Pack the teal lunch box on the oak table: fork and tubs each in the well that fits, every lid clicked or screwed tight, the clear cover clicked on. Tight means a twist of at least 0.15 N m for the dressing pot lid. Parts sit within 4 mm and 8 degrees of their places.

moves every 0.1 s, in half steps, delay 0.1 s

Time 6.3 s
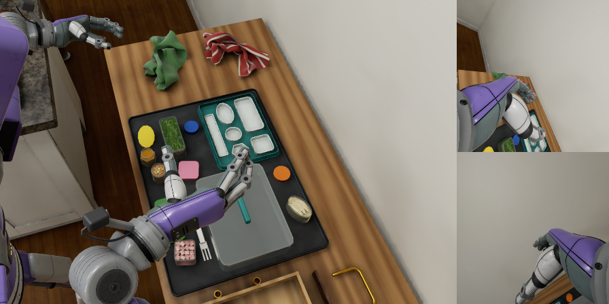C557 R497627328511513598599493489096t515488623i521606624m504606625r487607622e474678234 L435678443594521473480470407063t515492624i524415625m507414625r490459566e336713405

R544502405500530500500 L590532441502530505500
R538500409500528500500 L588530436504530506500
R528500423500524500500 L586526428506530507500
R520500443500518500500 L584524423508530507500
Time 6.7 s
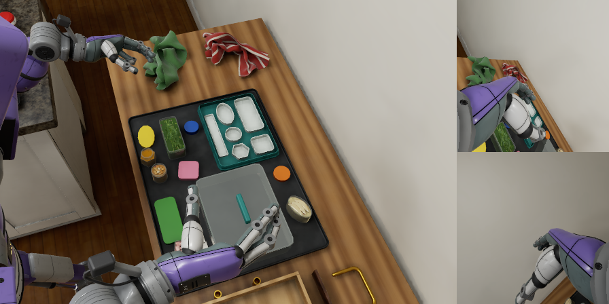C557 R506627309531513594595493470096t515488623i521606624m504606625r487607622e463676219 L454685429585526453461471413062t515492624i524415625m507415625r490459566e342710414

R508500473 L578522421509530506500
R504500491500504500500 L577520414509532506500
L569518411511532504500
L564518407513532505500
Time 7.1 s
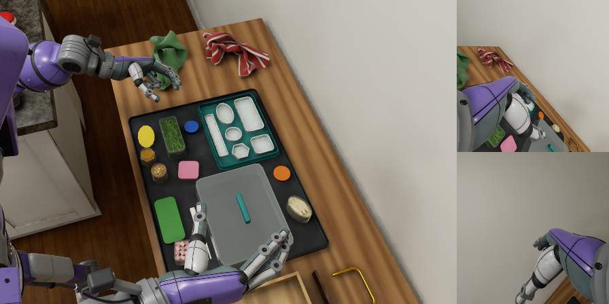C557 R508628304537513592593493464096t515488623i521606624m504606625r487607622e457674214 L469690412571532438444473422062t515492624i524415625m507415625r490459566e352705424

L557518404516532504500
L553516398517532505500
L545518395520532504500
L539518395520534504500
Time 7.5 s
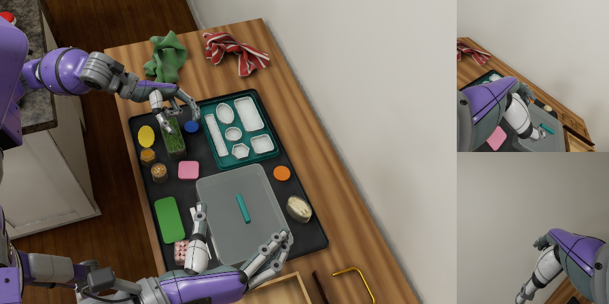C557 R508628304537513592593493464096t515488623i521606624m504606625r487607622e458674214 L480694391555542428428480434062t515492624i524415625m507415625r490459566e368701432

L533520393520534504500
L528522395523534502500
L519524396525534501500
L512526404525532501500
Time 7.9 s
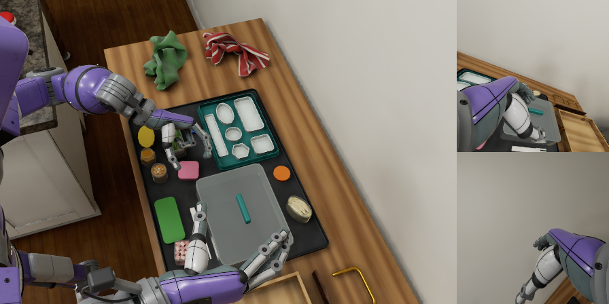C557 R508628304537513592593493464096t515488623i521606624m504606625r487607622e458674214 L486699369535555424414487450062t515492624i524415625m507415625r490459566e388706428

L503530409525530501500
L499534416526530499500
L491542424528530500500
L487552428528528500500
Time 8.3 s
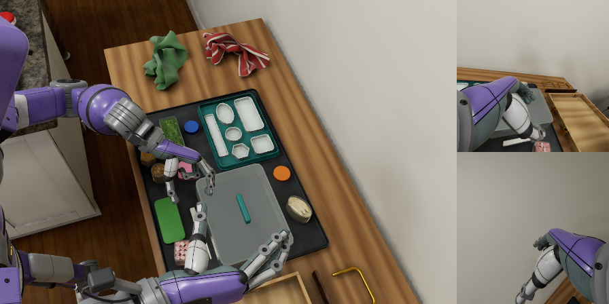C557 R508628304537513592593493464096t515488623i521606624m504606625r487607622e458674214 L486707350519569430405495469062t515492624i524415625m507415625r490459566e402709422

L486564432528528500500
L485578434526528499500
L487590445522522498500e508522473
L491598458518516498500e494524476
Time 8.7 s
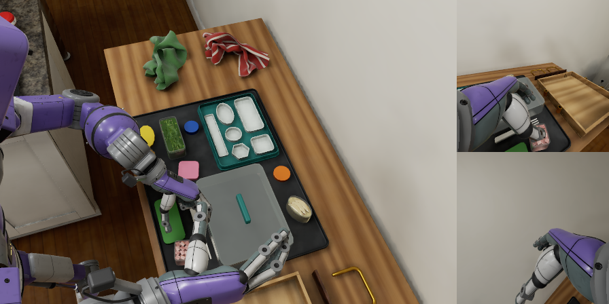C557 R508628304537513592593493464096t515488623i521606624m504606625r487607622e458675214 L482724336506583444401500489062t515492624i524415625m507415625r490459566e409714414

L494584476511510500500
L497562490
L499534497
L500510500500500500500
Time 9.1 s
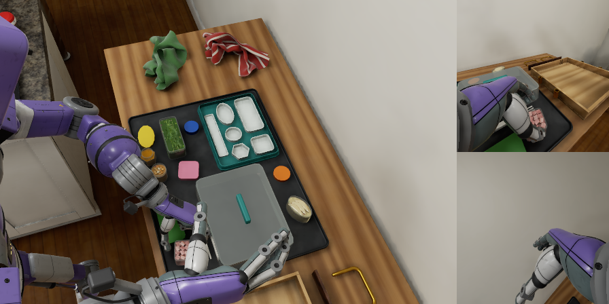C557 R508628304537513592593493464096t515488623i521606624m504606625r487607622e458674214 L481737333503585448400500494062t515492624i524415625m507415625r490459566e406717411

hold
hold
L499506502
L500514504
L501526503
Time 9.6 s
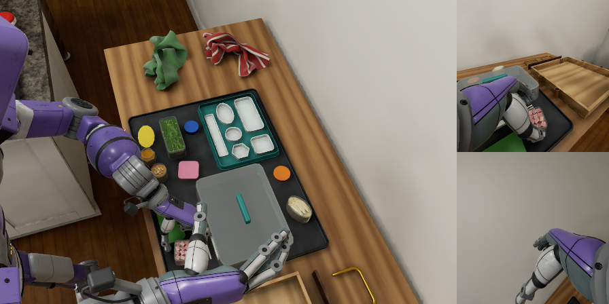C557 R508628304537513592593493464096t515488623i521606624m504606625r487607622e458674214 L481739333503585448400500494062t515492624i524415625m507415625r490459566e405718411

L500530500
L500528500
L500522500
L500512500
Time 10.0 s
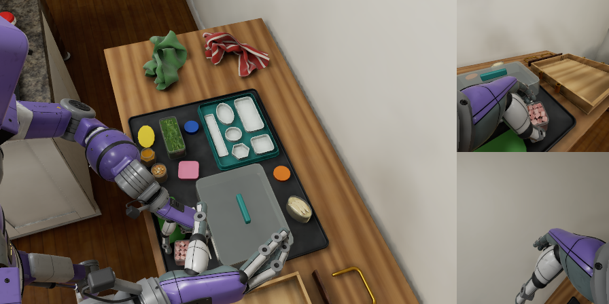C557 R508628304537513592593493464096t515488623i521606624m504606625r487607622e458674214 L481744333503585448400500494062t515492624i524415625m507415625r490459566e403719411

hold
hold
Lt500497500i500503500m500503500
Lt500495500i500505500m500505500
Lt500495500i500505500m500505500
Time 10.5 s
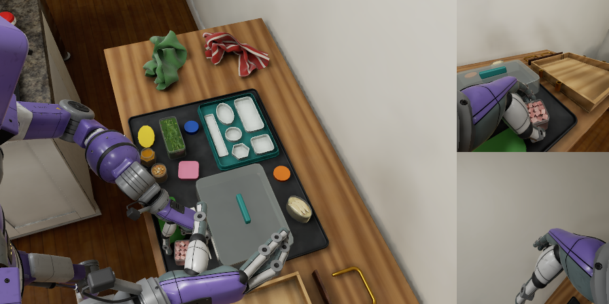C557 R508628304537513592593493464096t515488623i521606624m504606625r487607622e458674214 L481745333503585448400500494060t515491624i524416625m507416625r490459566e403719410

Lt500495500i500505500m500505500
Lt500496500i500505500m500505500
Lt500496500i500505500m500505500
Lt500499500i500501500m500501500
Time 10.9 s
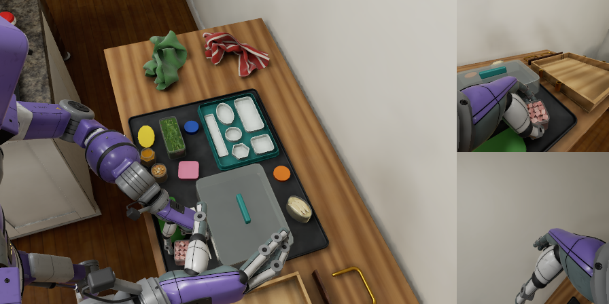C557 R508628304537513592593493464096t515488623i521606624m504606625r487607622e458674214 L481745333503585448400500494050t515486624i524421625m507421625r490459566e403719410

Lt500491499i500503499m500503499r500500499
Lt501483498i499506499m500506498r500500497
Lt501479496i499509498m499509497
Li499509499r500500497
Lt501479496i499511498m499511497r500500497
Li499511499m500511498
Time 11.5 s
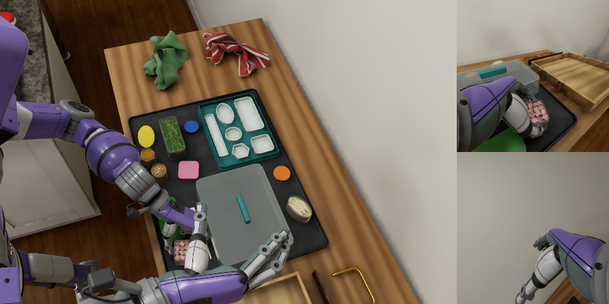C557 R508628304537513592593493464096t515488623i521606624m504606625r487607622e458674214 L481745333503585448400500494047t515484624i524422625m506422625r490459563e403719410

Lr500500497
hold
L500496500r500499497
L501474503
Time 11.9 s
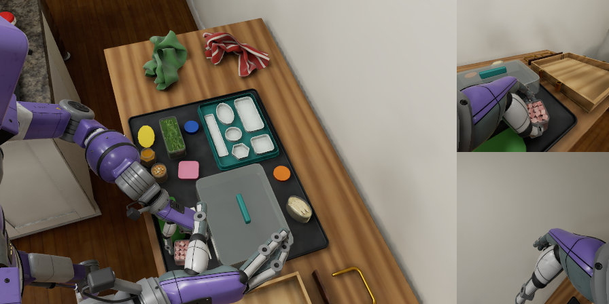C557 R508628304537513592593493464096t515488623i521606624m504606625r487607622e458674214 L481745333503585448400500494047t515484624i523423625m506422625r490459559e403719410

L503448508500496500500
L512426524500486500500r500499498
L521420538500476500500e525478512
L531428553500466500500e523478511
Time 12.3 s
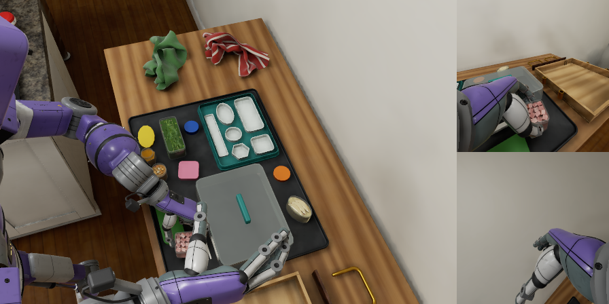C557 R508628304537513592593493464096t515488623i521606624m504606625r487607622e458674214 L484732337508585448401500485047t515484624i523423625m506422625r490458556e407716412

L535450559500462500500
L536466561500462500500
L535474563502460501500
L535480563502460501500
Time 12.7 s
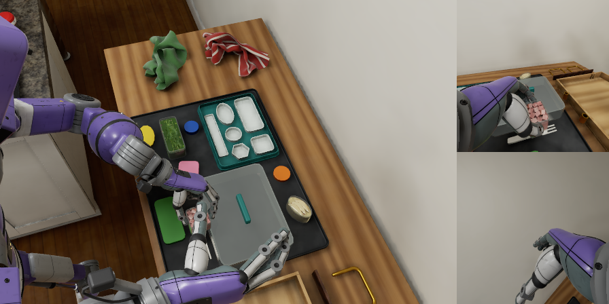C557 R508628304537513592593493464096t515488623i521606624m504606625r487607622e457674214 L490724349520585451408500462047t515484624i523423625m506422625r490458556e409714413

L536486561500460500500
L536492561500460500500
L536494561500460500500
L535496559502462501500e519494495
